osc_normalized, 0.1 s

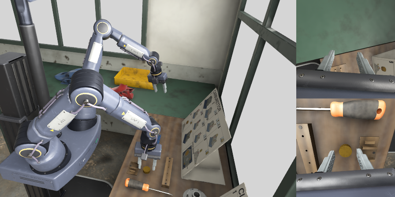R 468 -53 31, 0 0 -100, -100 -9 0, 52. L 445 453 158, 25 16 -95, 94 -26 20, 54. Base. Camera 564 -691 757, -14 85 -50, 98 20 5

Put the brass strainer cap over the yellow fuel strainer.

[-0.003, -0.003, -0.019, 0.000, 0.000, 0.000, 0.05, 0.000, 0.000, 0.000, 0.000, 0.000, 0.000, 0.02, 0.000, 0.000, 0.000]
